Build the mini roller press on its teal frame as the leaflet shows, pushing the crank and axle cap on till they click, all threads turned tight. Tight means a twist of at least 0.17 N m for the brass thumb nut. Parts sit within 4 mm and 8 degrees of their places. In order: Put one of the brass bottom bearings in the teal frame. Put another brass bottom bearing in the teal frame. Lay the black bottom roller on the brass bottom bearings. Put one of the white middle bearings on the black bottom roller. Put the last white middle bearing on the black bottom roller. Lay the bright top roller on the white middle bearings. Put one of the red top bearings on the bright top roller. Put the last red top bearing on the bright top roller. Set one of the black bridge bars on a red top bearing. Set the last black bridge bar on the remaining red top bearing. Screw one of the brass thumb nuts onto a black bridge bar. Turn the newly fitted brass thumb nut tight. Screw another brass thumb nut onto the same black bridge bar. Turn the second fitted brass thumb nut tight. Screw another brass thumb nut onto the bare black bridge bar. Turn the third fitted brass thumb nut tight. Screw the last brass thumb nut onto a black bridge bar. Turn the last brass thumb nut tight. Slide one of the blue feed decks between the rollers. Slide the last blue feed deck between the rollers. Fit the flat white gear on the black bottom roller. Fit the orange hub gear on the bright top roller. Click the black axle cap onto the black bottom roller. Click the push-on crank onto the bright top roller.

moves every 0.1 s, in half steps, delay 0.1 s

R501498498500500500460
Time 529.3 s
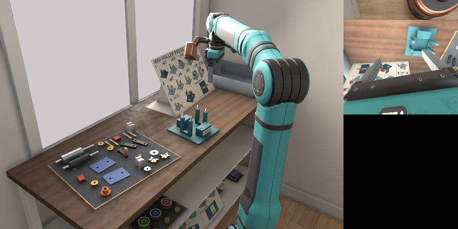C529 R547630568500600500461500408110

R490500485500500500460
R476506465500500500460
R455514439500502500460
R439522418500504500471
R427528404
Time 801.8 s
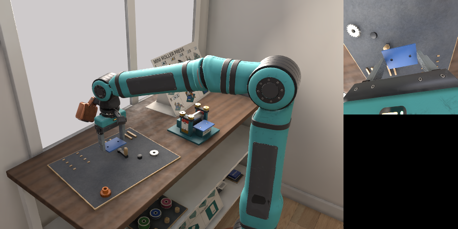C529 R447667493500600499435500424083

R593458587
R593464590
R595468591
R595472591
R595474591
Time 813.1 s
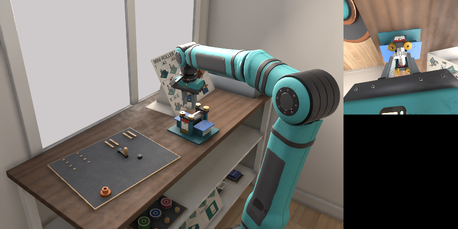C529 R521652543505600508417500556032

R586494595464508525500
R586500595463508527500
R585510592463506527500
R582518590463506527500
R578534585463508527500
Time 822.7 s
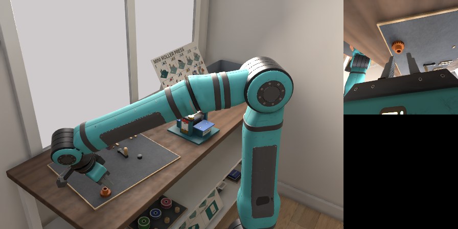C529 R447676445533586540424500565032

R503506499533500471500
R501504498530500473500
R501502498524500479500
R501510498515502486500
R503518499
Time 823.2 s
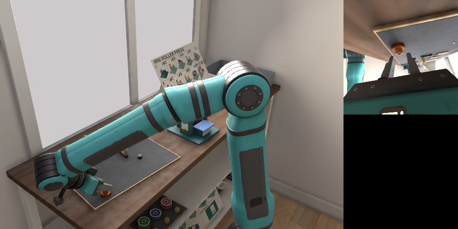C529 R447677445548566557424500565032

R502518501
R503510502
hold
R502498501500500500468
R502498501
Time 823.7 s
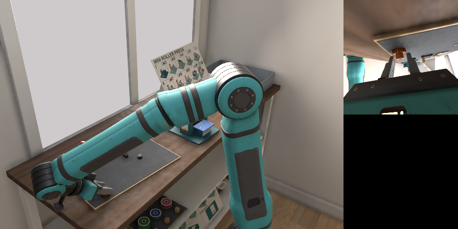C529 R447680444551563559424500565032

hold
hold
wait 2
R506478506
R512456514499500502500
R530442536494500506500
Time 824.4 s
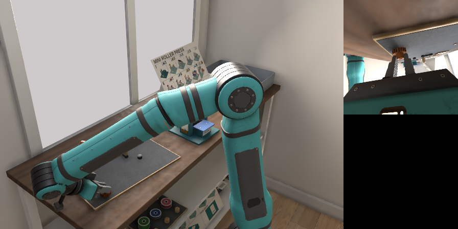C529 R447679445551563559424500565018

R551440560489500510500
R570446586482500515500
R584450603476500521500
R592456612473498526500
R594460616472498528500
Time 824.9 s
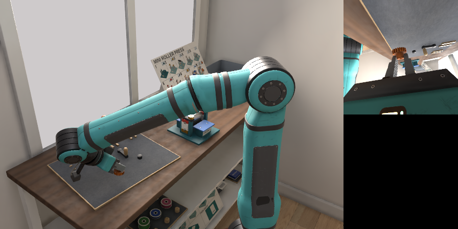C529 R461667463543576549424501565018

R594462613472498528500
R592466612473500526500
R588468607474500524500
R584472603475500523500
R579474598478500522500
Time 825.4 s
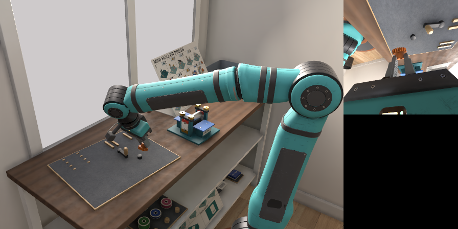C529 R480660486527591531424501565018

R577476594479500520500
R575478593479500520500
R573480592479500520500
R573480592479500520500
R573480592479500520500
